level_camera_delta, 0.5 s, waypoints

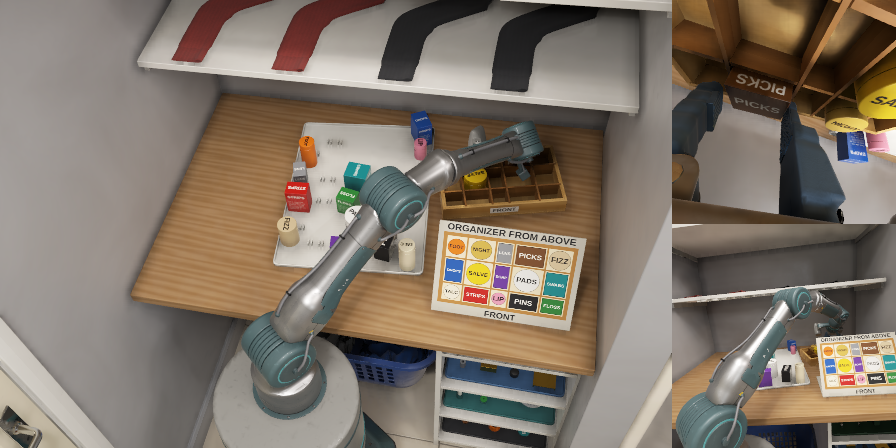R 300 1459 1323, -2 79 61, -100 -1 -2, 70. Base. Camera 1526, -7 79 61, 100 9 0

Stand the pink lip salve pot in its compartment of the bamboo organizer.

R490478501500500500473 B500500500
